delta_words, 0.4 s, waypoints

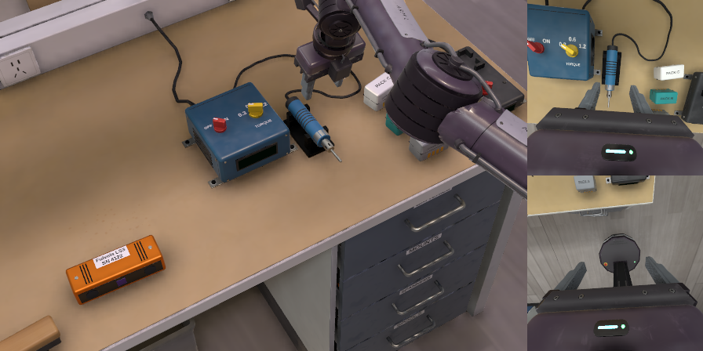R 432 768 825, 0 100 0, 88 0 48, 110. L 53 938 979, -12 97 22, 88 0 48, 54. Camera 1095, -4 77 64, 100 6 0

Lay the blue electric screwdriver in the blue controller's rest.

R away 1 tipaway 0 L right 8 up 11 near 6 tipaway 0
